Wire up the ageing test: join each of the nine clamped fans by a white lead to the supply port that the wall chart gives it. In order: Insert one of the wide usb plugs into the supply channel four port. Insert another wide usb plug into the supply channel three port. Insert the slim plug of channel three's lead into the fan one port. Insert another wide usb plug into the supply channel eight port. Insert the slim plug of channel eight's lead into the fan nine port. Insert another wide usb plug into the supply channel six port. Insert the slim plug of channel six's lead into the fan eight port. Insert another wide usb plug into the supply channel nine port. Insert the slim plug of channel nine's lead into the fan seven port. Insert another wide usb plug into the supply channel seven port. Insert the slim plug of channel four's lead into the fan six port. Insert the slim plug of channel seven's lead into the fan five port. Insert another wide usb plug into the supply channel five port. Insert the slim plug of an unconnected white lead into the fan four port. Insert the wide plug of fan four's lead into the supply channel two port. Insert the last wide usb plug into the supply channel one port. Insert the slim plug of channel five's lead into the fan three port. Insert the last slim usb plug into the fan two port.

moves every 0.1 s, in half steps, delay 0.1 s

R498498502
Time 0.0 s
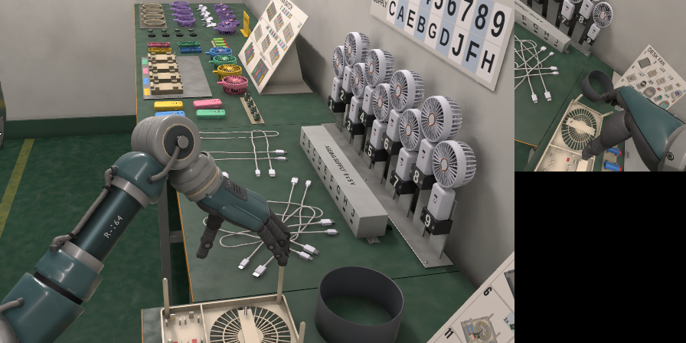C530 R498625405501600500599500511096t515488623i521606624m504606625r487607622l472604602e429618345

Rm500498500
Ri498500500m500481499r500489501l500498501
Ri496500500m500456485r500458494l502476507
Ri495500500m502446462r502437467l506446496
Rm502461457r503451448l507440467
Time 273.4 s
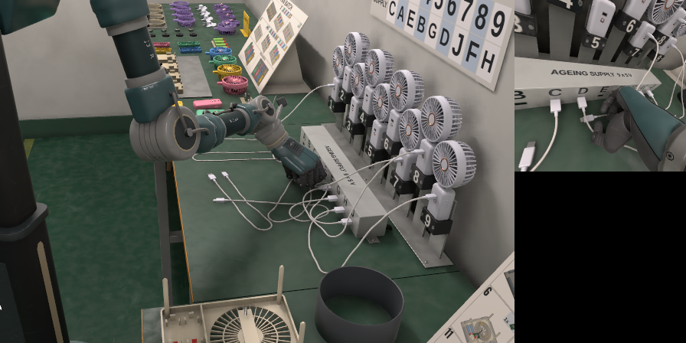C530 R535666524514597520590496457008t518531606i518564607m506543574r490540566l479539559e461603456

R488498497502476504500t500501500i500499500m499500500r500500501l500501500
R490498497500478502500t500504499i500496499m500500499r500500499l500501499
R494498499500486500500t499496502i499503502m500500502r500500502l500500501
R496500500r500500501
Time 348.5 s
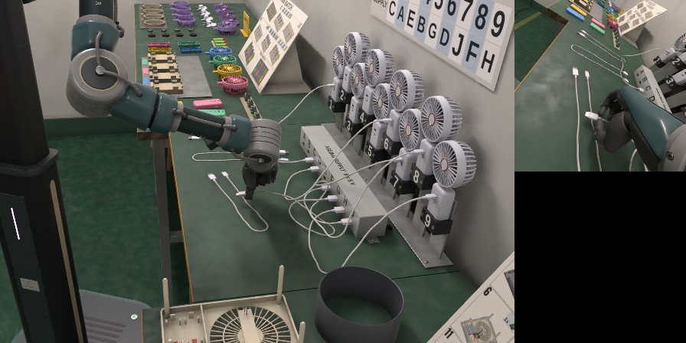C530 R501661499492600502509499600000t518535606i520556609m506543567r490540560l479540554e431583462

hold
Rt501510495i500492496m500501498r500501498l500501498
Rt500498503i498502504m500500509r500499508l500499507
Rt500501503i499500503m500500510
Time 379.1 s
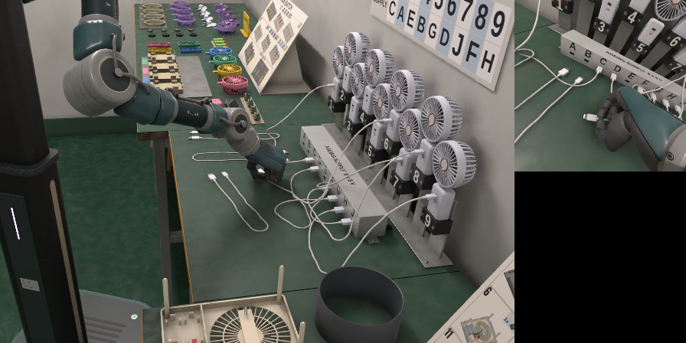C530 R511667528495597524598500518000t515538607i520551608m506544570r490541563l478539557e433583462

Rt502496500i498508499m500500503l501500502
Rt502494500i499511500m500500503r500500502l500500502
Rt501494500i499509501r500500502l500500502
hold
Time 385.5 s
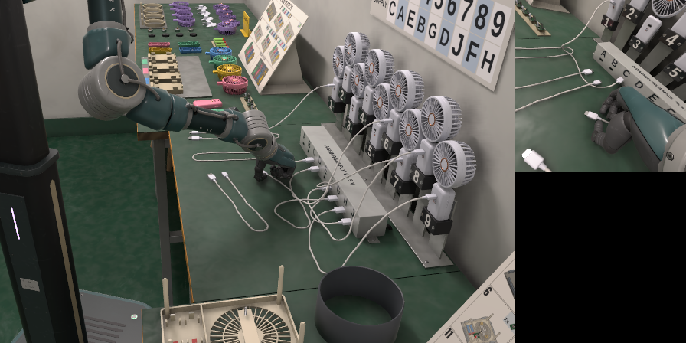C530 R513668530485597519579499562006t518532607i518562608m506544574r490540566l479539560e436587468

hold
hold
R498502502
R500506502
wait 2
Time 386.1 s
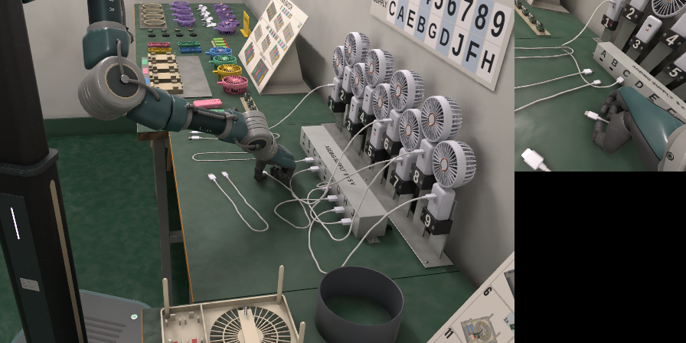C530 R513668530486597520579499562006t518532606i518562608m506544574r490540566l479539560e436587468

Rt499503500i500497500
Rt500505500i501495500
R498504502
Ri501495500
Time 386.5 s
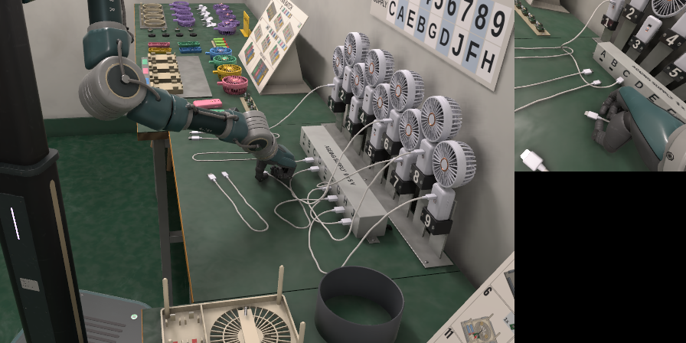C530 R513668530486597520579499562002t518535606i518559608m506544574r490540566l479539560e437587468

Ri500495500
Ri500495500
Rt499502500i500496500
Rt500499500i500499500
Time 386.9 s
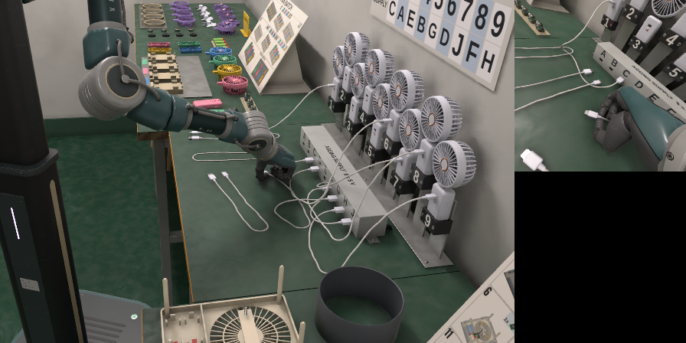C530 R513668530486597520579499562000t518537606i519554608m506544574r490540566l479539560e436587468

Rt501508496i502492495m500500499r500500498l500500499
Rt502517490i504484489m500500497r500500497l500500497
Rt503522485i505480484r500500497l501500497
R498494502i504480485m500500497r500500497
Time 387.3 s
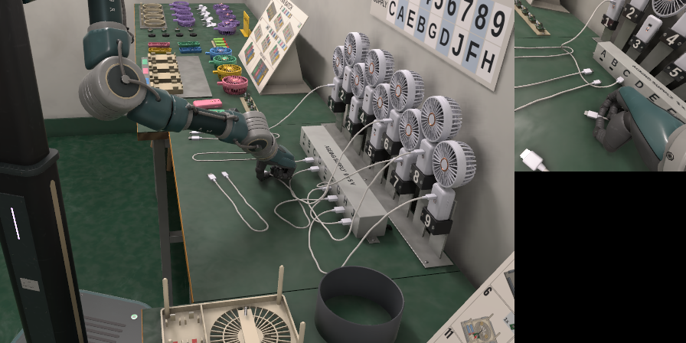C530 R513669530486597520579499562000t518539605i520552606m506544572r490540564l478539558e436588468

R498486502t502518489i504482488m500500497r500500497l501501498
R498478502t502515492i504484490m500500497r500500497l501500498
R498476502t501511495i502488493m500500497r500500497l500500498
R498474502t501510495i502490494m500500497r500500497l500500498
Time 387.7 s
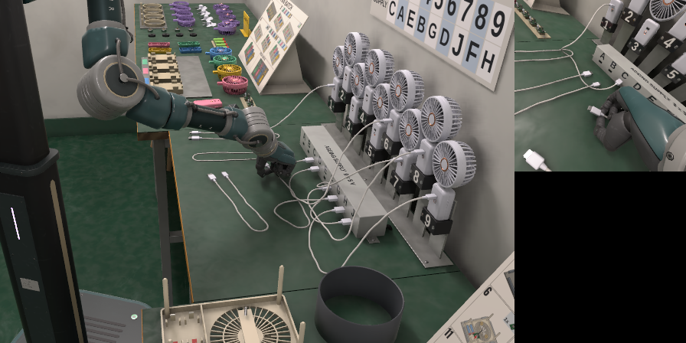C530 R513666530486597520579499562000t518541605i519550607m506544568r490540560l479540555e436587467

R498476502m500500497l500500498
R500484502m500500497r500501498l500501498
Rm500500497l500501498
Rm500501498
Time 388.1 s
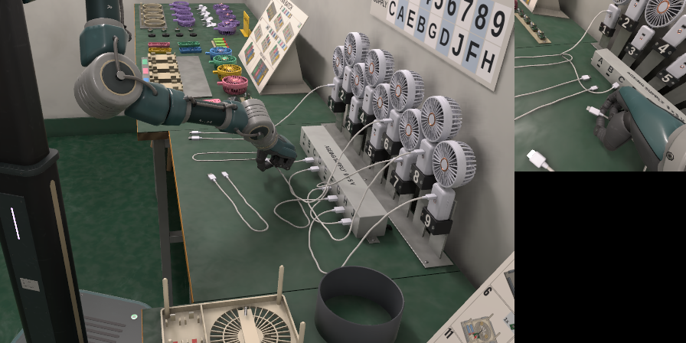C530 R513662530486597520579499562000t518541605i520550607m506544564r490540558l479540552e435585465

R498500502r499501499l500501499
hold
Rr500501499
Rr500502499
R496500502
hold
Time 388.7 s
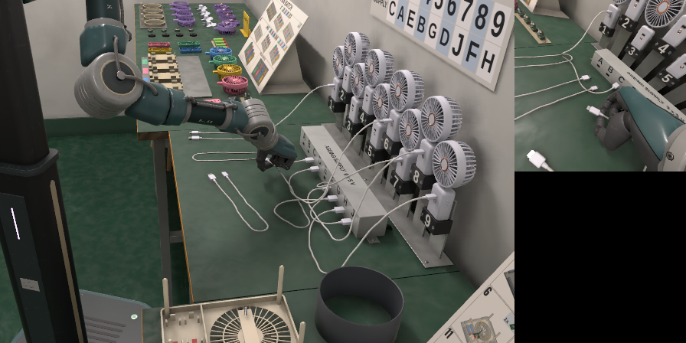C530 R513662530486597520579499562000t518541605i520550607m506545563r490542556l478542551e436585465

hold
hold
R500504502
R500510502
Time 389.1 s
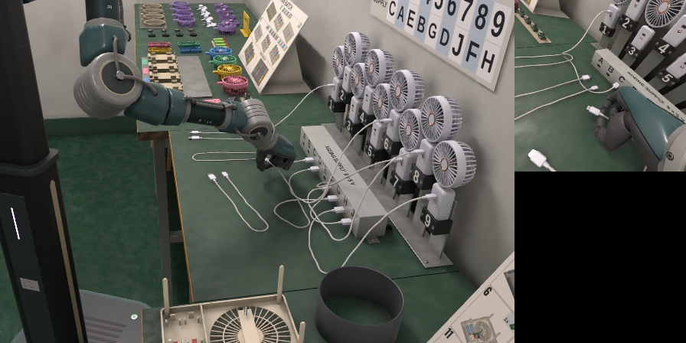C530 R512662530486597520579499562000t518541605i520550607m506545563r490543556l478542551e435585465

R500518502
R498524502
R498522504
R498514502i502491494
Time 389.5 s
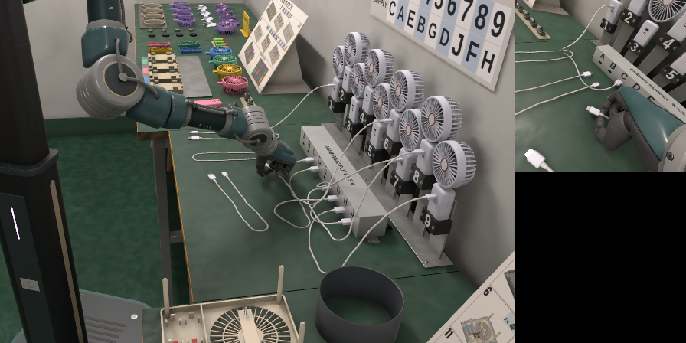C530 R512666530485597520579499562000t518541605i520550607m506545563r490543556l478542551e436586467

R498506502t501506497i501495496m500500502r500499502l500499501
Rt500497500i499505499m500499504r500498506l500499503
Rt500491502i499511500m500499509l501497506
Ri499510501m500499505r500499507l501498507
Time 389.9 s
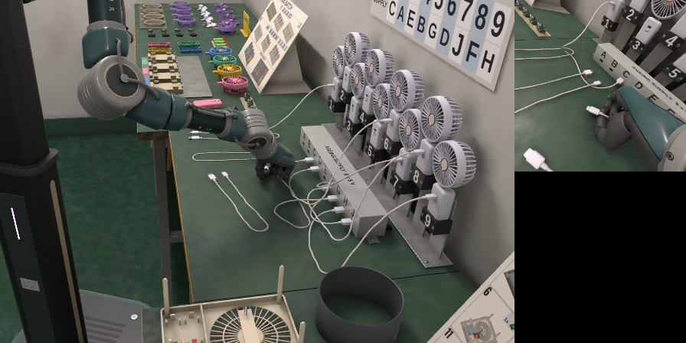C530 R512668530485597520579499562000t518540605i519553607m506544566r490541560l478540553e436587467

Rt500494501m500500503
Rm500500502r500499503
Ri500501500m500500504
Rr500500501
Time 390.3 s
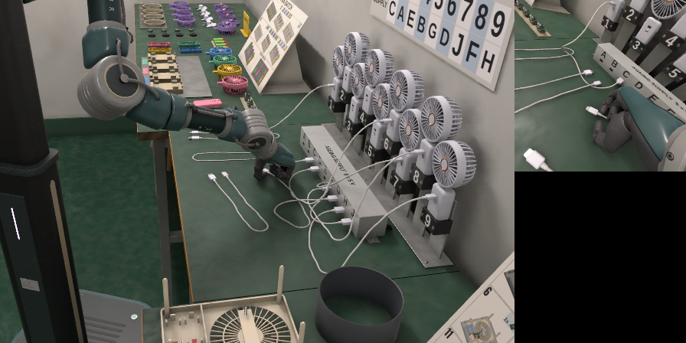C530 R512667530486597520579499562006t518532607i518562608m507543572r490540565l479539559e436587467

hold
hold
hold
R501500506500502500500
R503500508500504500500
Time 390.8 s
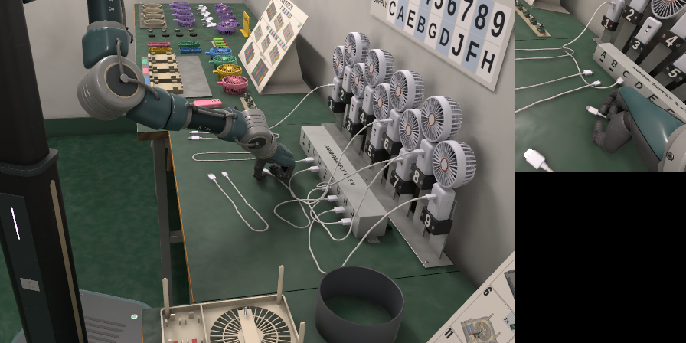C530 R512668530485597520579499562006t518532607i518562608m507543574r490540566l479539559e436587467

R503500510500504500500
R503502512500504500500
hold
hold
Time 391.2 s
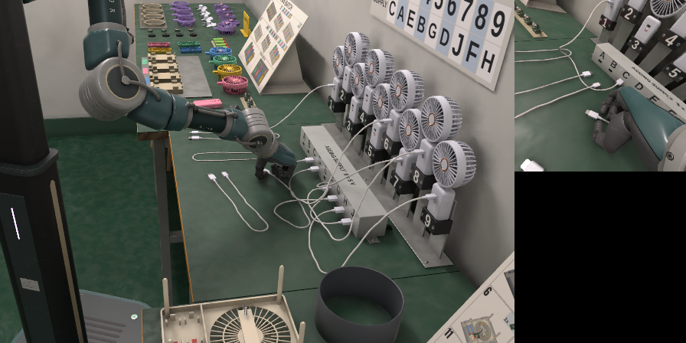C530 R513668532486597520580499559006t518532607i518562608m507543574r490540566l479539559e436588469

hold
Rt500505500i500495500
hold
Ri501494500
Ri501494500
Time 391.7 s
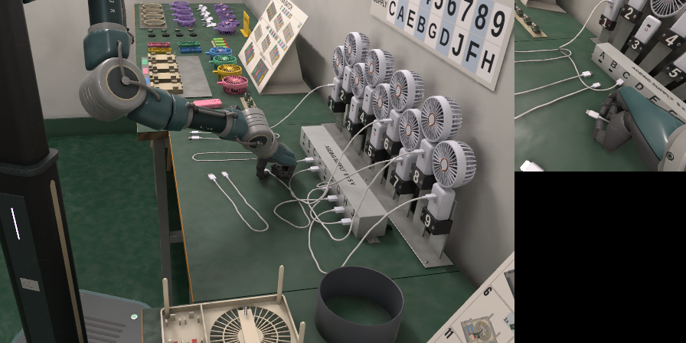C530 R513668532486597520581499559000t518536607i518558608m507543574r490540566l479539559e436588469

Rt500497499i500499499
Rt501504496i501494495m500500499r500500498l500501499
Rt501511493i502488492m500500497r500500497l501500497
Rt501511495i502490495r500500497l501500497
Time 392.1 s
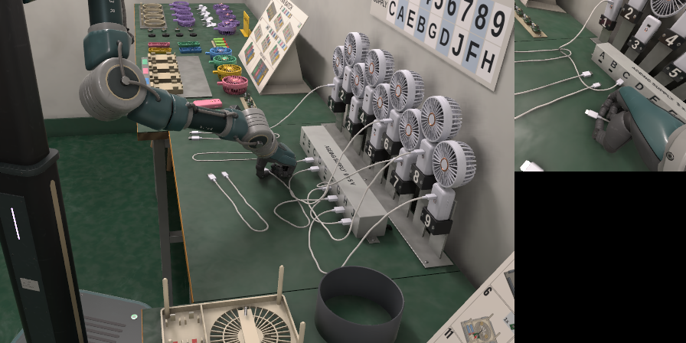C530 R513668532486597520581499559000t518536605i519553606m507543573r490540565l479539559e436588469

R498494502t501509496m500500497r500500497l501500497
R498488502i501492496m500500497r500500497
R500482502t501510495m500500497r500500497l500500498
R500476502m500500497r500500497l500500498
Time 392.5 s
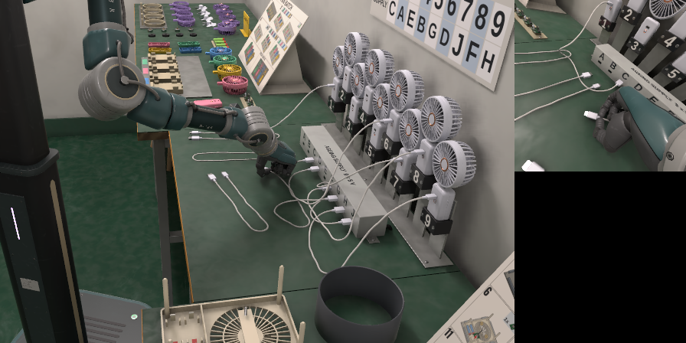C530 R513666532486597520581499559000t518538605i519552606m507543569r490540561l479539555e436588469

R498474502
R498474502i502491495m500500497r500501497l500501498
R498480502
Rm500500497
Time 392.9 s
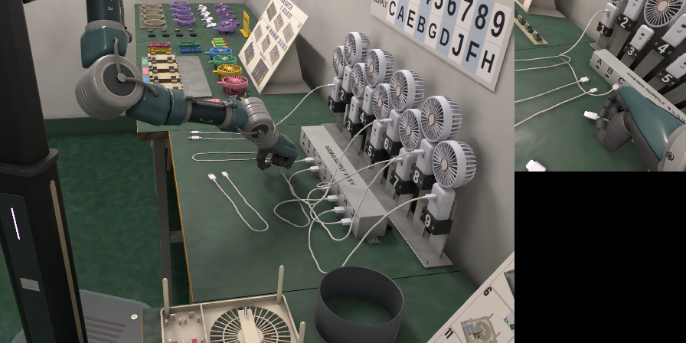C530 R513661532486597520581499559000t517538605i519552606m507544566r490541558l479540552e435587467

hold
Rm500501498r499501499l500501499
hold
R500494502
R500484502m500501500r500502499l500501500
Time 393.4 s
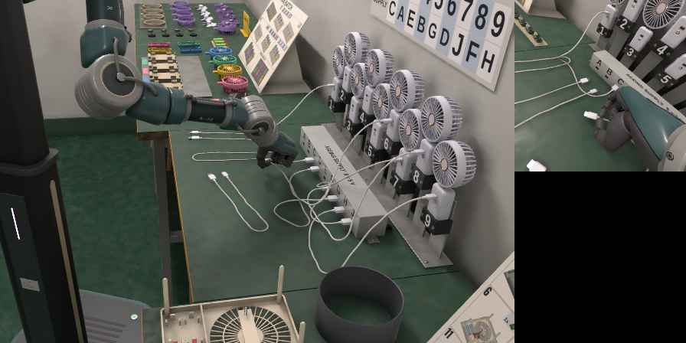C530 R513661532486597520581499559000t517538606i519552606m507544563r490542556l478541551e435586466

R504474502495514508500
R512468501490538523500
R520470498489556533500
R527474494491566535500t502512494i502490494
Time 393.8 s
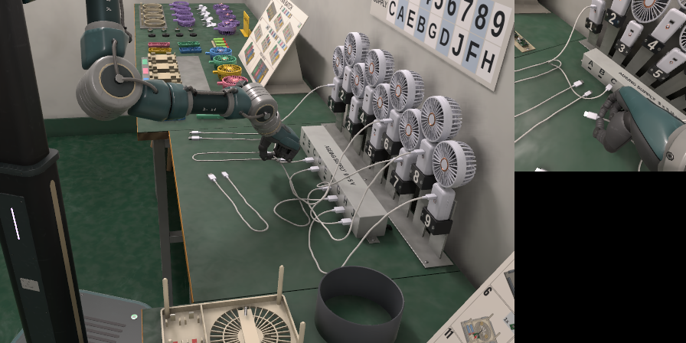C530 R515655532479596519589511544000t517538606i519552606m507545563r490543556l478542551e435587467

R527478492495570532500t502514492i503488493
R527478490500572524500t502516490i503486491
R523476488505574516500t503519488i504484489
R521476490509574509500t503521487i504482487
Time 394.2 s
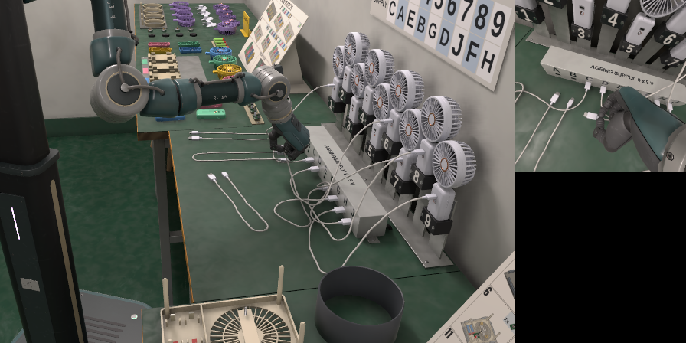C530 R521650530472591531595531494000t517538606i519551607m507545563r490543556l478542551e437593476

R521476490512574501500t504523484i505480485
R519476490513574491500
R517478491514572481500
R515480493514570471500
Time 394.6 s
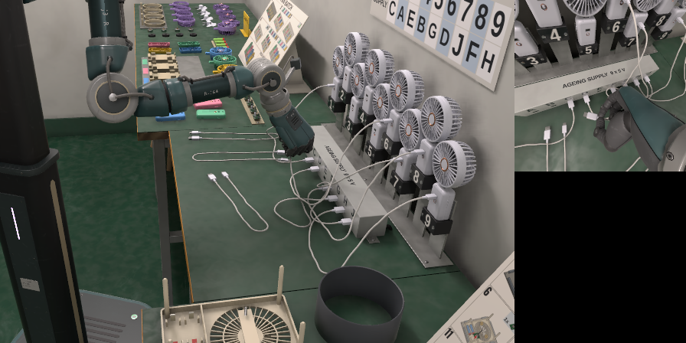C530 R527645528496587550579533449000t517539606i519551607m507545563r490543556l478542551e430600487

R524478496511568467500e456524571
R542472500507568470500e495518562
R566466504504560476500e537514559
R580464505503550484500e567512566
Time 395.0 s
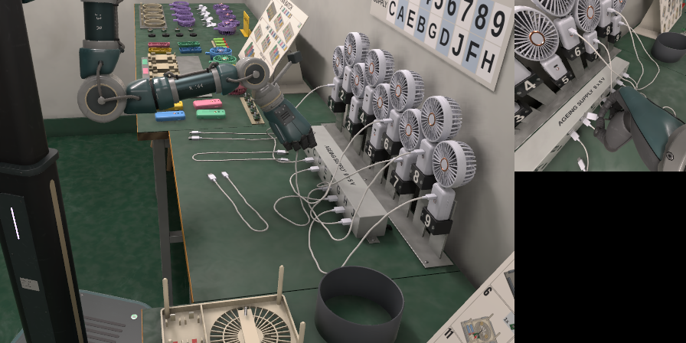C530 R535639527539579547551524417000t517539606i519551607m507545563r490543556l478542551e422605502

R584464505505542492500e583504567
R582466505504536498500t504522485i504481485e591496564
R574474504501530506500t504520487i504483487m500500499l500500499e598488556
R564486503498524518500t503515491i503486491r500501499e602478547
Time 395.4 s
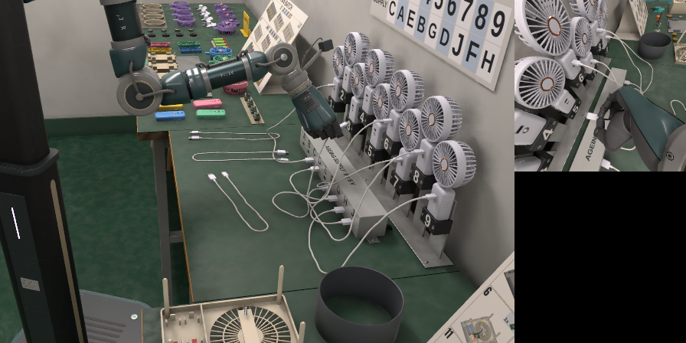C530 R554632527555576535525525407000t517539606i520551607m507545563r490543556l478542551e438606515

R546498502498514526500t502511494i502490494m500500499
R522510502497504530500t502513493i502489493
R504512500496498524500t502512493i502490493
R498504500497498512500r500499500
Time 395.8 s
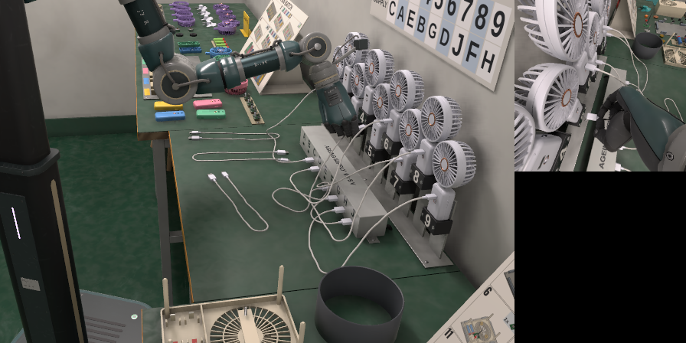C530 R562633527542586529512527404000t516538606i519551608m507545562r490544555l478542550e456602523

R496500498i502489493m500500501
hold
hold
hold
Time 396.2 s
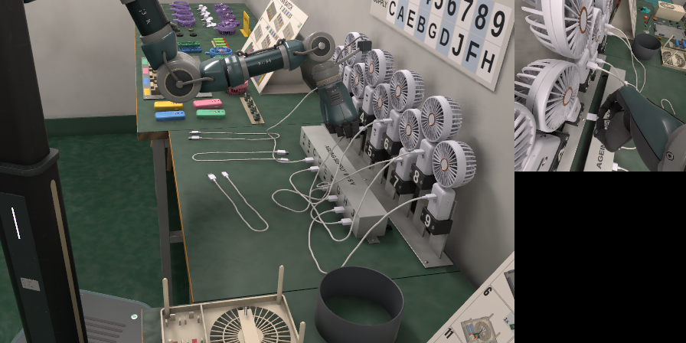C530 R562634527540587529512526404000t516538606i519551608m507545563r490543555l478542550e458601523

hold
R498498498
hold
R498498498
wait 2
R500500498494504496500t502510495i502491495l501500501
R502502498489510489500t502508496i501493496
R506504501483516487500t502507496
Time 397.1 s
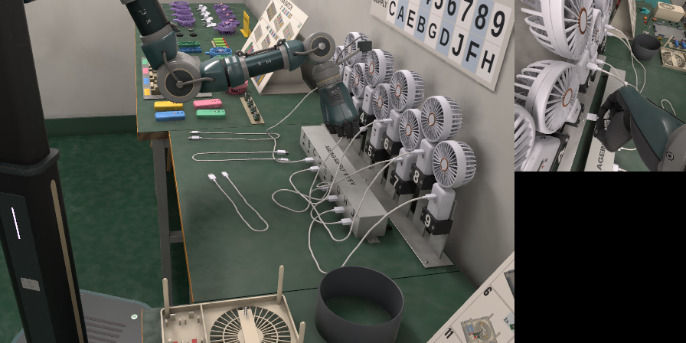C530 R563634527541587527511524404000t516538606i519551608m507545563r490543555l478542550e458601523

R510504501479518484500t502507497i501494497
R510500501485512489500t502506497i501495497
R506500501
R504498500r500500501
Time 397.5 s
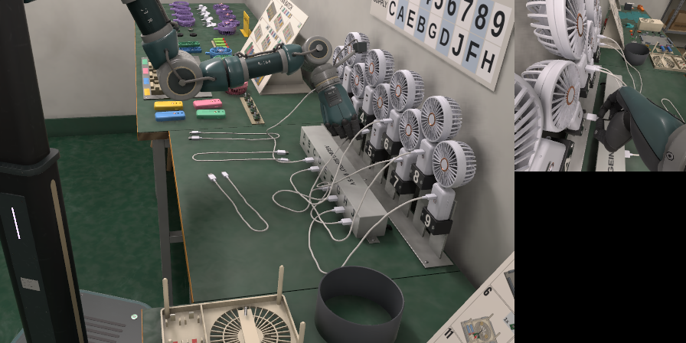C530 R565635526551585511503512401000t516538607i519552608m507545563r490543555l478542551e458601526

R504498500t502505497i501495497
R502498500m500500501
R502498500l500499501
R502498500m500499501r500500501
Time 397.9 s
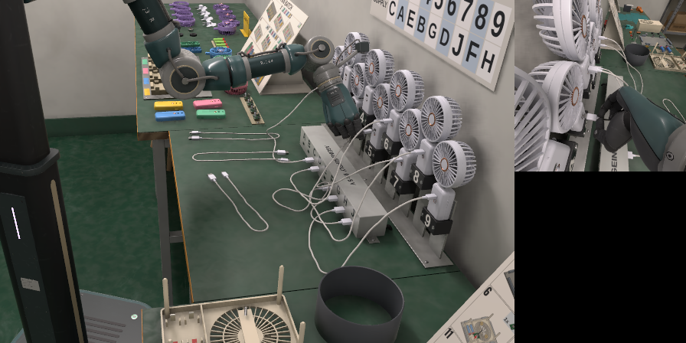C530 R566635527551585511503511401000t517537607i519552608m507545563r490543556l478542551e459600526

R502498500i501496497m500499501
R502498500
R502496500
R504494500m500500501r500499501
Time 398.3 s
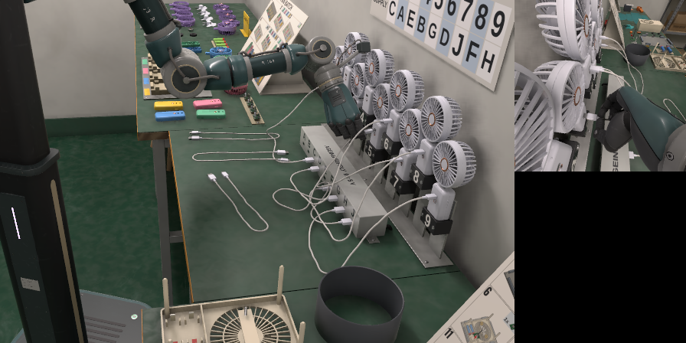C530 R567635527551585511503511401000t517538606i519552608m507544564r490543557l478541552e460600527

R504492502i501495497
R504490500t502507497i501494497m500501499r499500499
Ri501493497l501501499
R504494500t502508496i501492496
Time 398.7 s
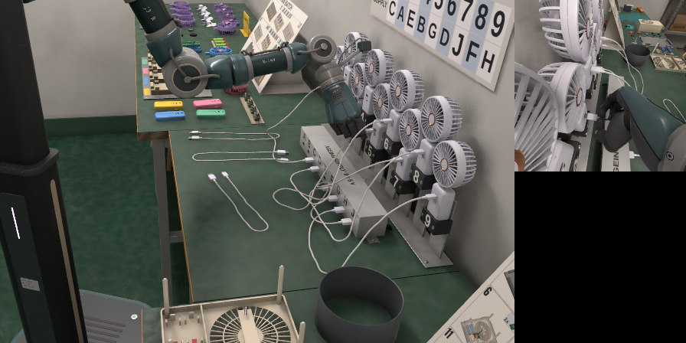C530 R568634527551585511502511401000t516538606i519552608m507544564r490542558l478541552e461599527

R504494500t503509495i502491495r500501499
Rm500500499
hold
hold
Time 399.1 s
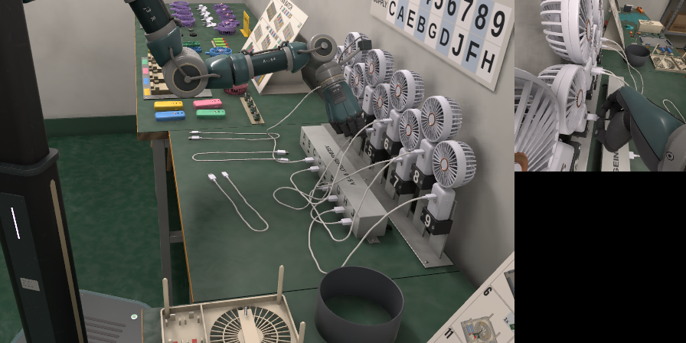C530 R568633527551585511502511401000t516538607i519552608m507545563r490543556l478542551e461599527

Rt503512494i503489494m500500501
R504496502t504519488i504483488r500499501l500499501
R505494506t505524483i505478482
R509492509t505524482r500500499
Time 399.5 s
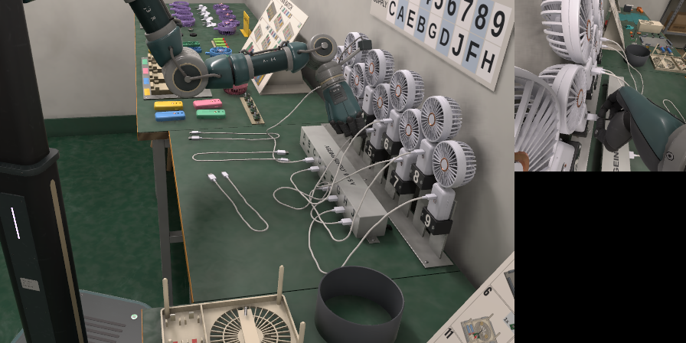C530 R568633527551585511502511401000t516539607i519552608m507545563r490543557l478541552e461599527

R515492509m500500499l500501499
R517490509
R515492507
R515490507
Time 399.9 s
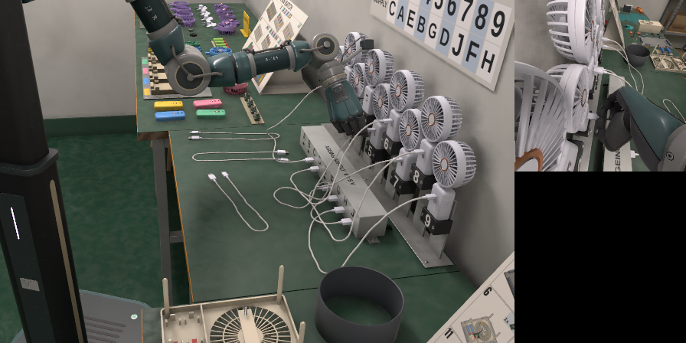C530 R569633528551586511502511401000t516539606i519552608m507545563r490543556l478542551e463599528

R517492509
hold
hold
hold
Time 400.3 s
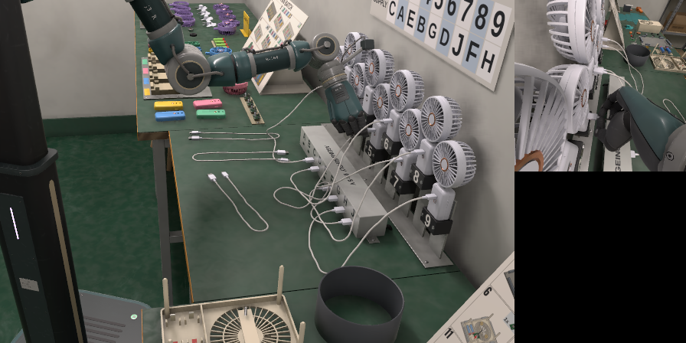C530 R569633528551586511502511401000t516540606i519552608m507545563r490543556l478542551e463598528

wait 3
R507492509t505520485i505480485m500500501r500500501l500499501
R499490506t503509493i502492493m499499505r500499504l501498502
R498492506t502496499i499507499m499498506r500498508l501499505
Rt502489502i499512500m500499506r500499505l501499505
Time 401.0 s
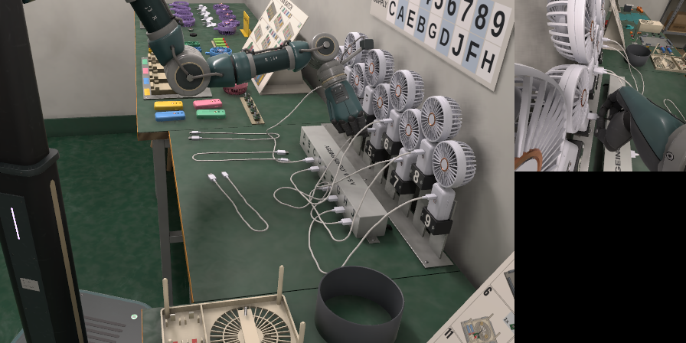C530 R569633528551585511502512401000t516540606i519554607m506544566r490542559l478540552e462599528

Rt501487503i498512501
R496494502t502487503m500500502r500500502
R492488497t500497499i499502500m500500504l500500502
R482478496500498500500t500501499i500499500r500500502
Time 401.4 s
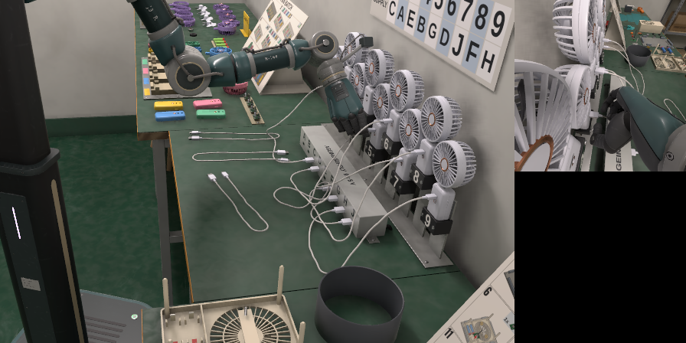C530 R569632529551585511503511401014t518526608i517567608m506543571r490541563l479540557e462599528

R454478492500486502500r500500502l500500502e466518473
R425488486498474506500e436528450
R399500479497462510500r500499501e409532432
R383512478495454510500t500502500i500497500l501499501e392526421
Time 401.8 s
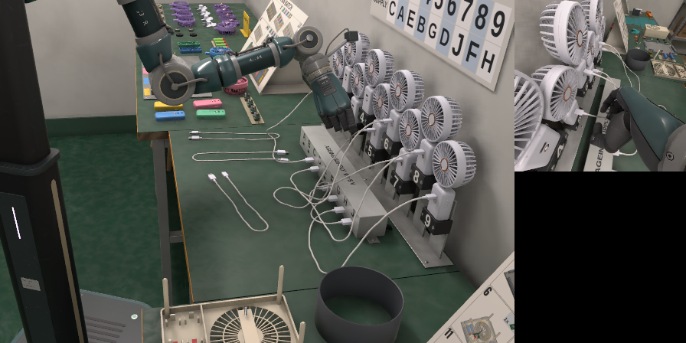C530 R557629527547587517515511402011t518528607i517565608m507543574r490541566l478540559e454603523

R375518477493450509500t500502499i501497499l501499500e383514410
R375520479495446512500t501510496i502490496m500500498r500500498l500500498e384498406
R379522480499444514500t500502500i500499500m500500501r500500499l500501500e392482399
R387524480500440518500t500505498i500495498m500500499r500500499l500500499e417456369
